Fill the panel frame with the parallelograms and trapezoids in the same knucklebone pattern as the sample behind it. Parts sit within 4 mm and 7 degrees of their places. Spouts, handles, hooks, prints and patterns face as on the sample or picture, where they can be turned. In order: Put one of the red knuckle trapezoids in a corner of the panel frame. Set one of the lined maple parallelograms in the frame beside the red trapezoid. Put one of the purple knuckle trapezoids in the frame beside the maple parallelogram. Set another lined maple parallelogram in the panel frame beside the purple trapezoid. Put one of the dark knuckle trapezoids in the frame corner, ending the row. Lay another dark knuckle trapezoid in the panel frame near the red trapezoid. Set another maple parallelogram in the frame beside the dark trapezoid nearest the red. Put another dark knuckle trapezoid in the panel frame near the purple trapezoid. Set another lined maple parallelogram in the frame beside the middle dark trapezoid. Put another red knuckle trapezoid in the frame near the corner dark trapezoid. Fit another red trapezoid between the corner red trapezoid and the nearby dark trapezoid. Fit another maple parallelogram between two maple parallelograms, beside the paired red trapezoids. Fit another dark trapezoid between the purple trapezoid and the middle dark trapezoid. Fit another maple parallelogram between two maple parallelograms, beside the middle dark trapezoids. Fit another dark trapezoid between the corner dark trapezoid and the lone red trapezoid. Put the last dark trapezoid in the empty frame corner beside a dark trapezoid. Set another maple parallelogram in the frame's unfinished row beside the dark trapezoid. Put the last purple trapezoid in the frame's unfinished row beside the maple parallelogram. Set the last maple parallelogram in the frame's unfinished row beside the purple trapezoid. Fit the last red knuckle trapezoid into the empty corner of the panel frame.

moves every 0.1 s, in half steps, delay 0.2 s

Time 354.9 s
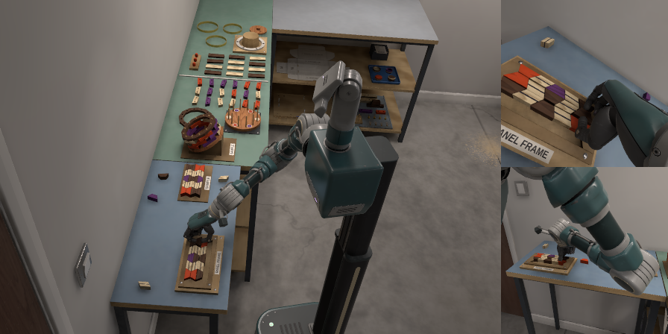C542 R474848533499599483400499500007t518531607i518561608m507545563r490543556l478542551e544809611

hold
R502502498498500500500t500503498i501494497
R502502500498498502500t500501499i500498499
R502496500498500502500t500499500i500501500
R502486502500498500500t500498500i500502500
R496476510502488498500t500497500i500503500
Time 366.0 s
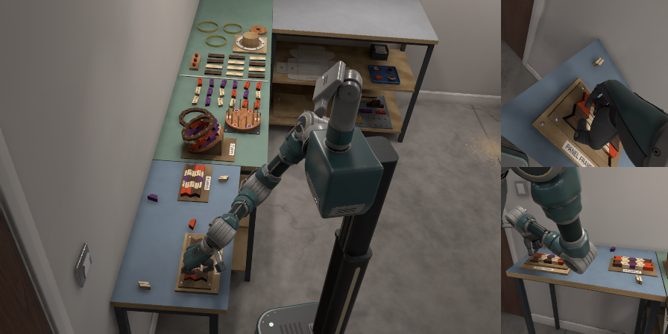C542 R477844497514598516404518480016t517525608i517568608m507544565r490542558l478541553e523813569

R424498484488432506500m499501505l500500502
R422498484488430504500t500500499r500500502l500500502
R422498484488430502500r500500502
R422500486488430502500r500500502l500500502
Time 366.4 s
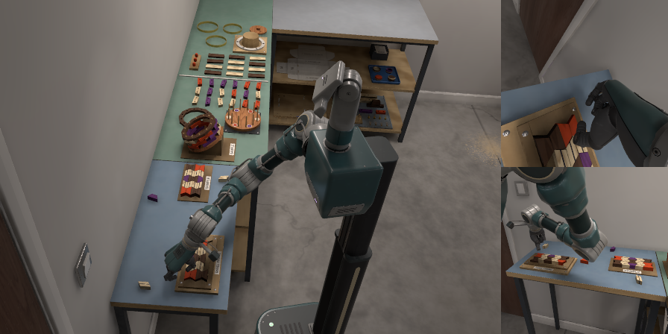C542 R463844494505599515418513444019t517523607i517571608m506543573r490541563l478540556e514806576

R424508486486432500500
R424518486486432498500
R430524486488434498500l501500501
R440522486488440498500
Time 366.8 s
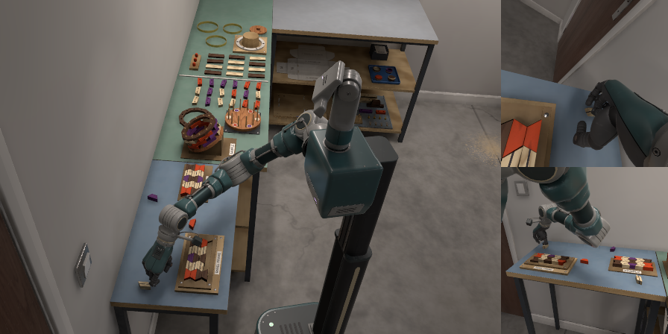C542 R445845491499600507459506409020t517523606i517571608m506544574r490540566l478540559e504797577

R458516490490450498500
R474510494494464498500
R490504496498480500500
hold
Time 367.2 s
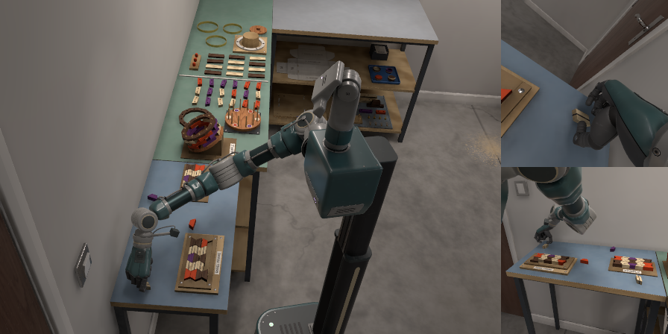C542 R433849488500600499496499400020t517523606i517571608m506544574r490541566l479540559e496789563

R504498500500498500500
hold
hold
hold
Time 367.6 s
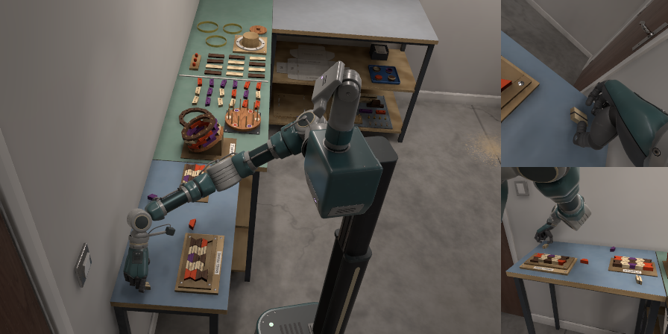C542 R432850488500600498502498400020t517523606i517571608m506544574r490541566l479540559e495786558

hold
hold
R504498500
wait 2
R506510500500500502500t501505500i501495500
R506520502
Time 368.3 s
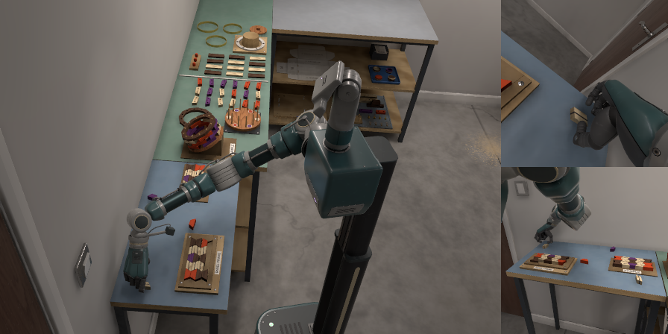C542 R432850488500600499502499400020t517523606i517571608m506544574r490541566l479540559e495786558

R504522502i501495500
R502512500t500502500i500495500
Ri500495500
Rt500502500i500495500
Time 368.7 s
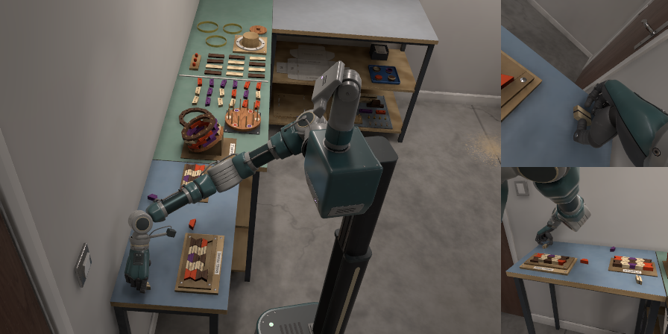C542 R433853489500600498502498400013t517527606i518566608m506544574r490541566l479540559e495787557

Rt500503500i500495500
Rt500504500i500494500
Rt500504500i501494500
Rt500501499i500498498
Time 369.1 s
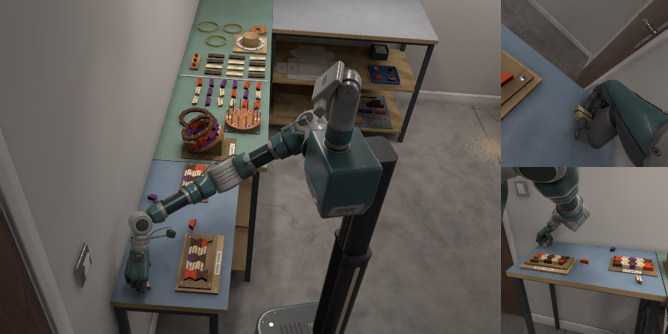C542 R432853489500600498502498400008t517530606i518561608m506544574r490541566l479540559e495787557

Rt501503497i501496496m500500498r500500498l500500499
R504498498t501506496i502494495m500500497r500500497l500500497
R504486498i501493496
R504472500m500500497r500500497
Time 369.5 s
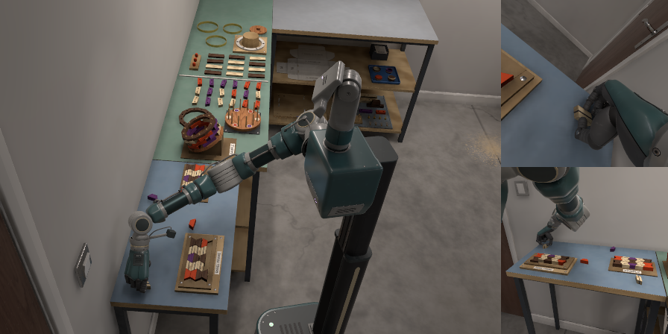C542 R432853489500600498502498400007t517530607i518560608m506544574r490541565l479540559e495787557

R508458502500508500500m500500497r500500497l501501498
R516450504500520500500m500500497l501501498
R534452512500536498500m500500497r500500497l501501498
R550458518500550498500t499505497m500500497l500500498
